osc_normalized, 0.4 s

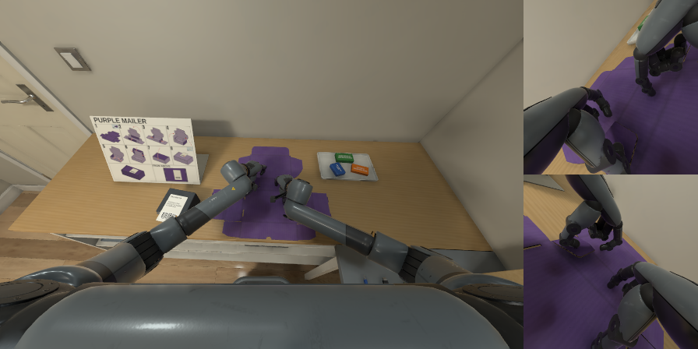R 510 -87 17, 2 2 -100, 98 18 2, 57, tips 14 -6 123, 28 92 125, 6 43 72, -13 41 64. L 581 26 22, 9 -4 -100, -84 53 -10, 29, tips 22 -14 108, 27 -77 109, 6 -44 75, -13 -41 67. Base. Head 0 55. Camera 117 0 710, 58 0 -82, 0 -100 0

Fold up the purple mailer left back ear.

[0.002, -0.008, -0.002, 0.000, 0.000, 0.000, -0.15, 0.000, 0.000, 0.000, 0.000, 0.000, 0.000, 0.000, 0.000, 0.006, 0.000, 0.000, 0.000, 0.004, -0.005, -0.059, 0.000, 0.000, 0.000, 0.39, -0.036, -0.002, 0.001, 0.000, 0.000, 0.000, 0.000, 0.000, 0.000, 0.000, 0.000, 0.000, 0.000, 0.000, 0.001, 0.000, 0.000]
